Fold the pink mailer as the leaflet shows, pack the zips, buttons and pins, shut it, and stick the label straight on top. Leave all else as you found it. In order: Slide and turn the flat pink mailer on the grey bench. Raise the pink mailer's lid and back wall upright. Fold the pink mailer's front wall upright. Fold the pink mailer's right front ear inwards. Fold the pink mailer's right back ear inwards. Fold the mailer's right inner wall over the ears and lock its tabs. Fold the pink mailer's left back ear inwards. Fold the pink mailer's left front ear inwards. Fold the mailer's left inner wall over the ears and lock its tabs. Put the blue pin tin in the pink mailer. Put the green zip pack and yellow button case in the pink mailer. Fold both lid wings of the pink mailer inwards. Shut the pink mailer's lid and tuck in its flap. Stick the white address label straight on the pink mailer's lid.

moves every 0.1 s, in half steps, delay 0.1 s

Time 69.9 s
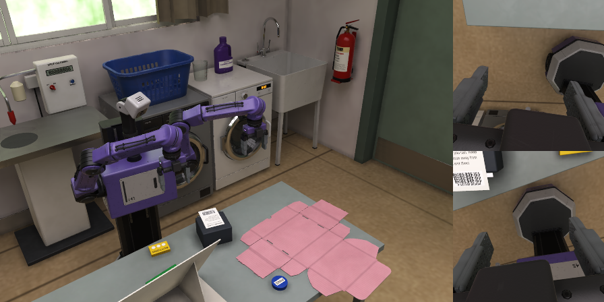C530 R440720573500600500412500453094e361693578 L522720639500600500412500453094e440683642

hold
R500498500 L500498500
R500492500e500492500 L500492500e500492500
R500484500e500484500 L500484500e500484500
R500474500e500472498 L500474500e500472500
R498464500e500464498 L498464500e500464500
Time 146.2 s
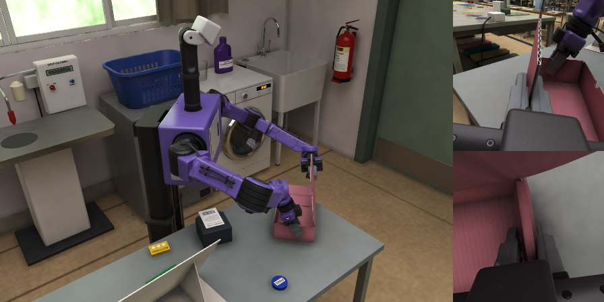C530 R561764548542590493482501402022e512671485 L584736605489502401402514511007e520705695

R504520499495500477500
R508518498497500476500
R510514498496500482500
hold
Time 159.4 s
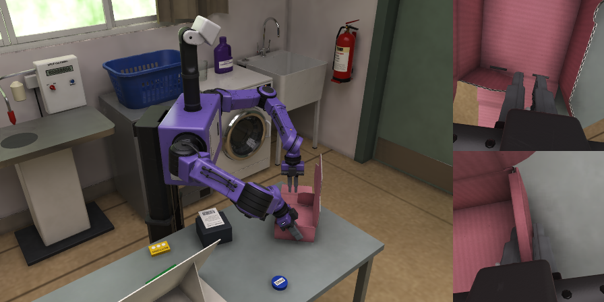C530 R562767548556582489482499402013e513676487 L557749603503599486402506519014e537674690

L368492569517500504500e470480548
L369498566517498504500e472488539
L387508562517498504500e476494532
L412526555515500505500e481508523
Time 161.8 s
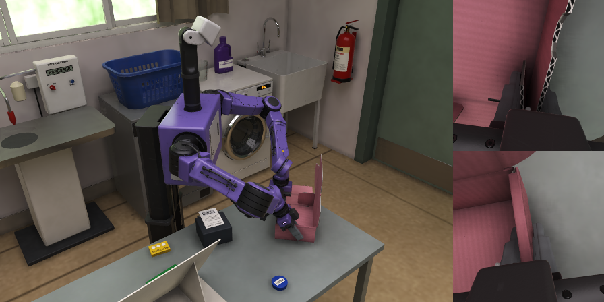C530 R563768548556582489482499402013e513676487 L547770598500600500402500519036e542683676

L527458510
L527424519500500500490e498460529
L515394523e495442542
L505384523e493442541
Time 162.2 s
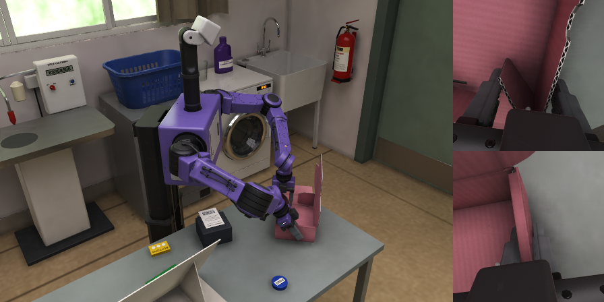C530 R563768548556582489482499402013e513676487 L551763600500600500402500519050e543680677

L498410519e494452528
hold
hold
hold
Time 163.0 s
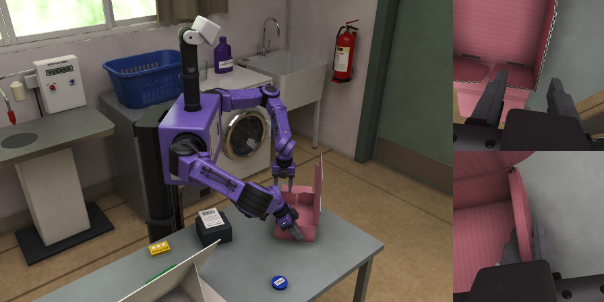C530 R563768548556582489482499402013e513676487 L551749603500600500402500519050e542672683

L511494539497494503460
L520488578495488507460
L527492603489472515470e440494600
L530500606483454524500e432506597
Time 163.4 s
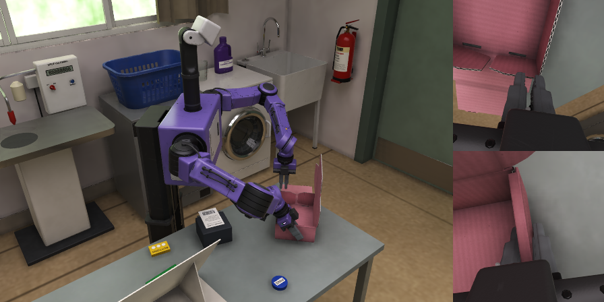C530 R563768548556582489482500402013e513676487 L553748609498600499401498515000e539671687

L534512597477436534500
L538520588474422541500
L541524581471414543500
R498516500502500502500 L543526581469410546500
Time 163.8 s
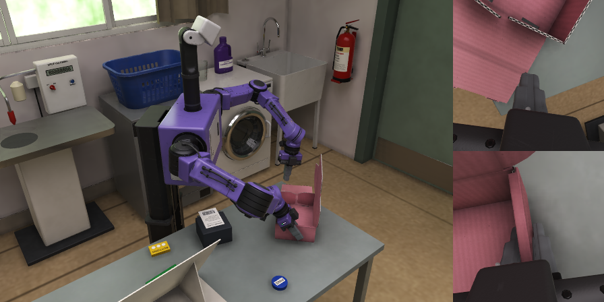C530 R563768548556582489482499402013e513676487 L558749624483597483404480482000e529672702

R498514500506500501500 L547524580469408546500
R498514500510500500500 L549524579469408546500
R498512500512500499500 L551522579469408546500e456520531
R498512500514500499500 L550524577467410544500
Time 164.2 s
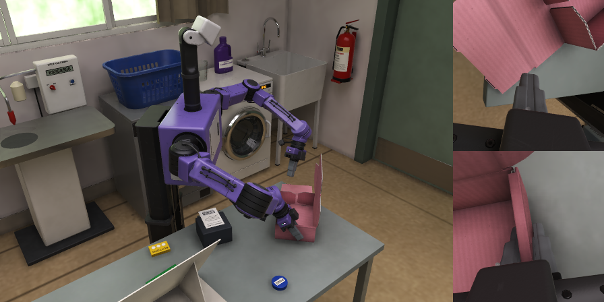C530 R563768548556582492482503402013e512676485 L566754638475584453437448441000e518674711

R498510498516500498500 L547532571467416542500
R498508498514500499500 L545544562466426538500
L534566540464444533500
R498508500506500501500 L522580514463462525500
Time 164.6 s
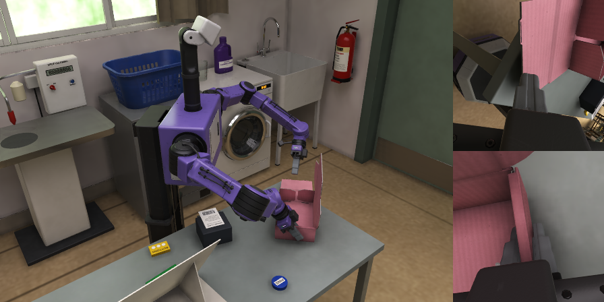C530 R562767548557582498482509402013e510676483 L572759648481570431475429434000e515677713

R500508500 L506564470472480514500
L494534436483490508500
L490494426
L488468439498500500520
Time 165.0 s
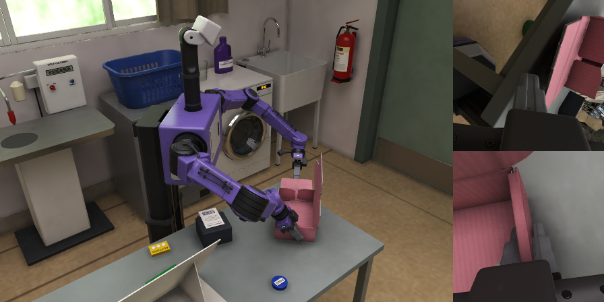C530 R562767548557582499482511402013e509676482 L573768644485557420490418443000e518684709

R500510500498500500500 L493448459
R500512500492500502500 L495438470500500500540e484478518
R500512502490500502500 L495436468500500500525
R500514502488500503500 L493438461500500500523
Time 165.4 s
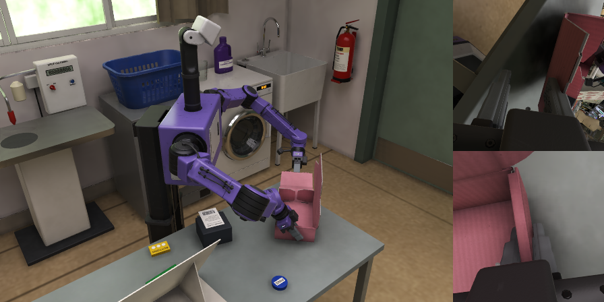C530 R562768548557582497483508402013e509676483 L571760637485557419490418444045e517681710

R500514502488502503500 L492442448
R500516502486502503500 L490450439500500500511
L487458423
L484468409
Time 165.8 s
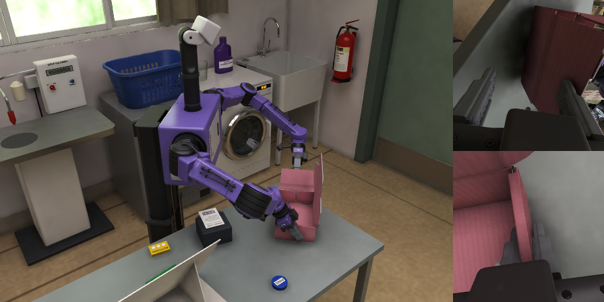C530 R562768548556582492483502402013e512676485 L570751629485558420490418443076e516678712

L483478397
L484486393
L484498401502502500500e536508469
L487510417508500498496e536508467
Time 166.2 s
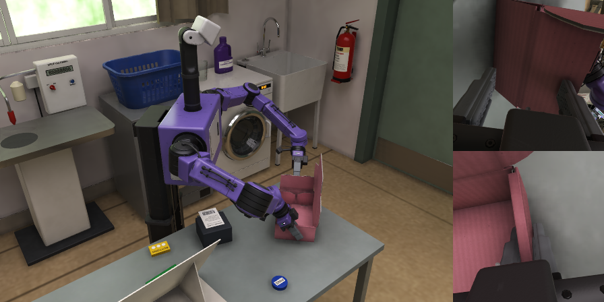C530 R562768548556582490482500402013e513676486 L567747613485558420490418443076e520678709

L489522435516500496500
L493532450524500497500
L494540464532502495500
L497546478538500494493
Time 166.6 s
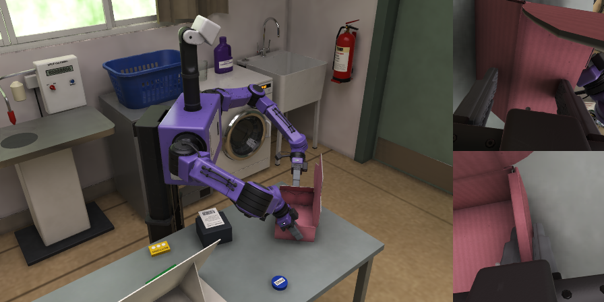C530 R562768548556582490483500402013e513676486 L565750603486565425488424436072e526678704

L503546487542496486500
L508546492545490480500e545448453
L515542495547486471500e548436442
L520540496545484465496e550430429
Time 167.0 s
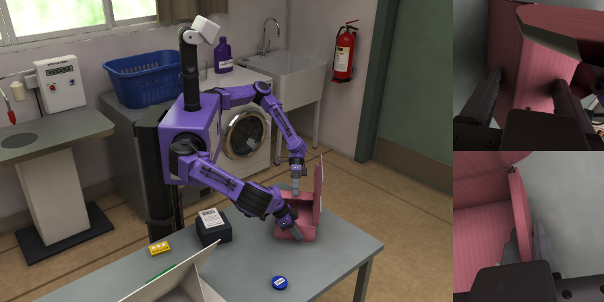C530 R562768548556582490482500402013e513676486 L565757601494581442485441420065e533672697

L522534499544484459500e545440426
L523534501542486458493
L526528504541488456500
L525524503541490454490
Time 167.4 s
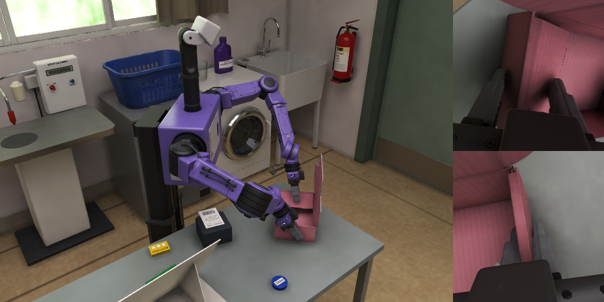C530 R562768548556582490482500402013e513676486 L567762601516592464482466408055e540662687

L526514506540492458500
L522506507535494463488
L519504512529496475500
L514502509521498485490
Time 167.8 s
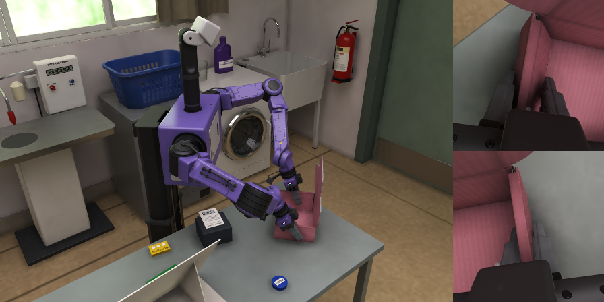C530 R562768548555583489481500402013e513676486 L570765602539591486481493402033e545662675

L509502512515500493490
L505500511510500498490
L505500511506498499490
L505502511506498501490
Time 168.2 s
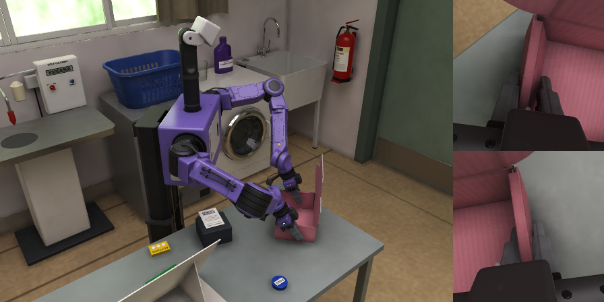C530 R562768548556583490481500402013e513676486 L571764603541590489481497402024e545661673

L505502511506498501490
L506500509508498500490
L506502507508498500490
L506502507
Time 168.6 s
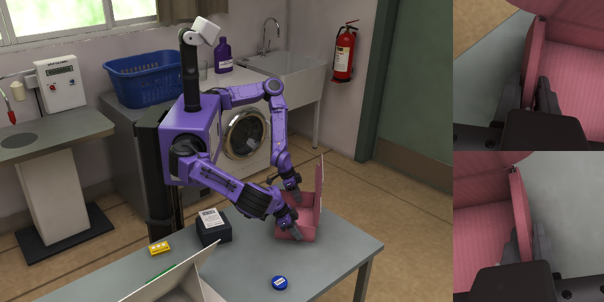C530 R562768548556583490482501402013e512676486 L571763604541590489481497402020e545661674

L505504505508498500491
L505504503508498500491
L503504503508500498492
L503504503506500499492
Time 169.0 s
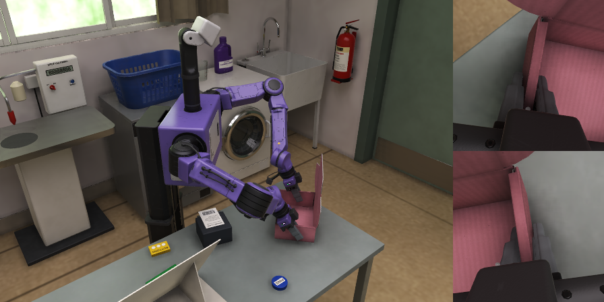C530 R562768548556583490482501402013e512676486 L571763604541591490481497402015e545660674

L502504502506500499492
hold
hold
hold
L504502501506500501510
